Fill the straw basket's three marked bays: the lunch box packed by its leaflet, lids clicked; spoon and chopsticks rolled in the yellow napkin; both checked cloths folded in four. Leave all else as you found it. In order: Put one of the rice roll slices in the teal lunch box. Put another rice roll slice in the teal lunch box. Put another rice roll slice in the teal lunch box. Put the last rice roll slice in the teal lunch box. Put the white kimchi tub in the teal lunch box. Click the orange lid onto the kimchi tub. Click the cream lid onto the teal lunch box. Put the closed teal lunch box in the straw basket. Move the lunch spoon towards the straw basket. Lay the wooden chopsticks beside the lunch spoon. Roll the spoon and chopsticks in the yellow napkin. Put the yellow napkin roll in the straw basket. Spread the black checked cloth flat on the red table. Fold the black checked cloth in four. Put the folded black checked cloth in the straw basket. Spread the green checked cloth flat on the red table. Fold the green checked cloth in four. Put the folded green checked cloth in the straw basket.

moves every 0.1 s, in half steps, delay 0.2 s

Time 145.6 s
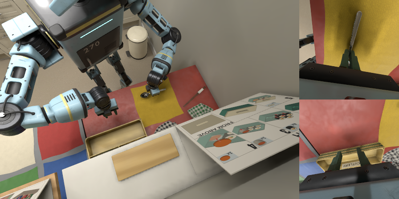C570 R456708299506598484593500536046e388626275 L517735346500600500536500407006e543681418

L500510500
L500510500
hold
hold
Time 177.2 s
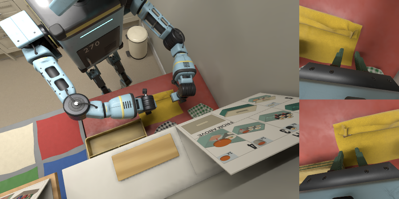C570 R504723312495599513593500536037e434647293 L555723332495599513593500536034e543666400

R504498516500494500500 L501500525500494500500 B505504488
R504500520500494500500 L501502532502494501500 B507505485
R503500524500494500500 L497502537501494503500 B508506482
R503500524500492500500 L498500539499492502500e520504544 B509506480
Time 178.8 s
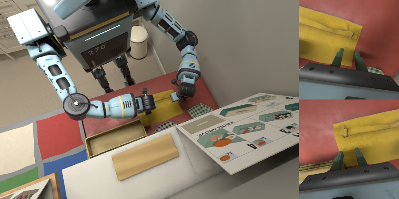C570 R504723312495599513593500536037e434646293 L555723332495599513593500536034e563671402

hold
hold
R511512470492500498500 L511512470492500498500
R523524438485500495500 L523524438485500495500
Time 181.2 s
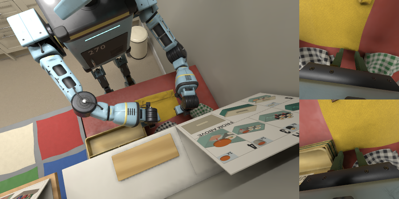C570 R511732291500600500593500536037e439651297 L563732311499600500593501536034e549680387

hold
hold
hold
R500502500 L500502500
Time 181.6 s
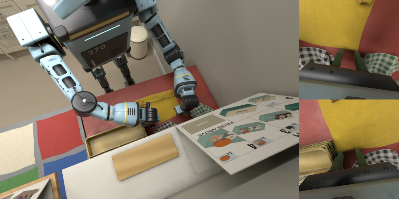C570 R511732291500600500593500536037e439651297 L563732311500600500593500536034e545683387

R499510497 L503510499
R500520494 L504520499
R500524494 L504524499
R499522496 L506522500
R499516496 L504516499
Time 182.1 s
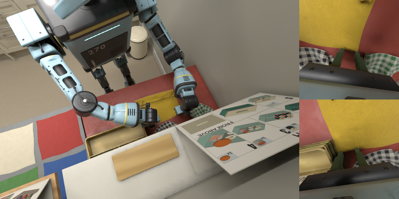C570 R511735291500600500593500536037e439653298 L563734311500600500593500536034e545683386

R499510497 L501512498
R500508500 L500510500
R500510500 L500508500
hold
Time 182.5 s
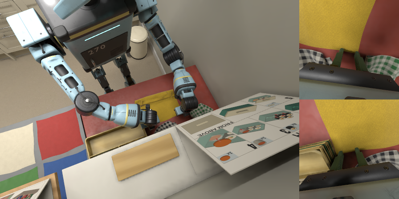C570 R511738290500600500593500536037e440655299 L564738311500600500593500536034e544683386

R500506500500500500497
R500506500500500500496
R500506500500500500490
R500506500500500500503
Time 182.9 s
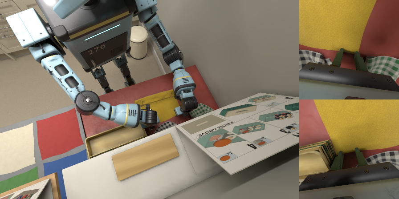C570 R511739290500600500593500536036e440655300 L564739311500600500593500536034e544683386

hold
hold
hold
R500506500500500500495 L498502499500500500497
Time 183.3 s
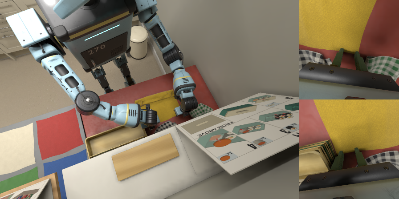C570 R511739290500600500593500536036e440655300 L564739311500600500593500536034e544683386

R502506501500500500490 L496502499500500500491
R503506503 L497502497
R503506503500498500496 L497502497500500500496
R506506502 L497502497
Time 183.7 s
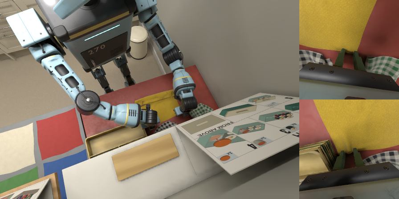C570 R511739290500600500593500536026e441655300 L564739311500600500593500536025e544684386

R506506502500500500495 L496502499500500500496
L494502498
R503506503500500500496 L495502496499500502495
R505506504 L495502496
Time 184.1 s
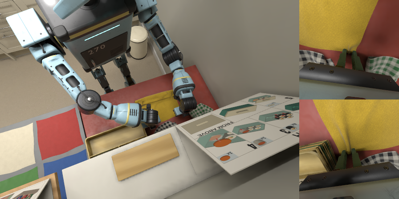C570 R512739290500600500593500536017e442656301 L563739311501600500593500536018e543684385

R506506502500500500493 L497502497500500500494
R506506502502500501494 L495502496500500500494
R507506504 L493502496500500500495
hold
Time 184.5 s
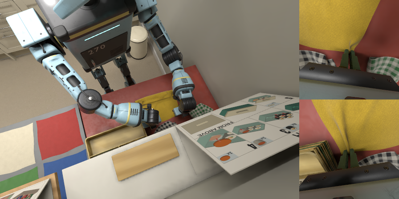C570 R513739291500600499593500536008e443656302 L562739310500600500593500536004e543684385

hold
hold
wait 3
R496486505496500499500 L500482506496500499500
R492468512493500496500 L500464515492500498500
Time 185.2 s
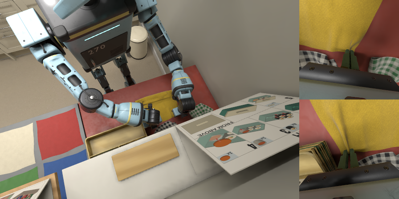C570 R514739291500600500593500536008e444656303 L561739310500600500593500536002e542684385

R489458515489500495500 L499458518490500497500
R488464519489500496500 L494464521489500496500
R488468519489500496500 L493466523489500496500
R487468521487500494500 L495468524489500496500
